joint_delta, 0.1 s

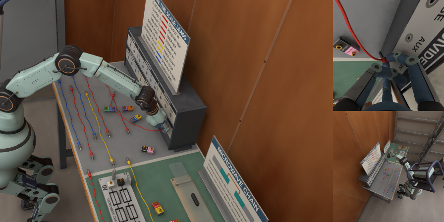R joints 29 33 73 23 42 -35, 618 -286 104, 46 -4 -89, 88 -9 46, 17, tips 0 28 100, 10 -3 141, -11 -1 140. Torso joints 218. Base. Camera -18 -1400 1418, 36 64 -68, 92 -36 16

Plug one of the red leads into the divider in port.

R496508488496500506485t500500500i482500490m517498490 B500500500
